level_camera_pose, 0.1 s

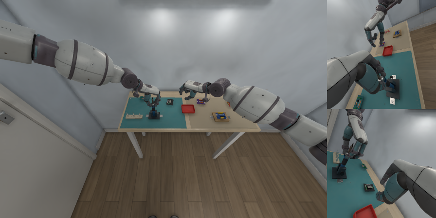R 145 518 583, -27 93 27, -66 -38 65, 16, tips 21 32 153, 23 83 154, 9 54 93. L -69 528 510, 0 100 -2, -86 -1 -51, 14, tips 19 -37 153, 33 -71 154, 8 -73 154. Base. Head 0 49. Camera 1445, 0 75 66, 100 0 0
R536629396473593527434462565016t500500500i500500500m500500500 L483632378500600498414499449014t500500500i500500500m500500500 B500500500 E500500

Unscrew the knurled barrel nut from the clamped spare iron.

Rt500500499 L483632377500600498418499443000t504486497i499504499m500505498
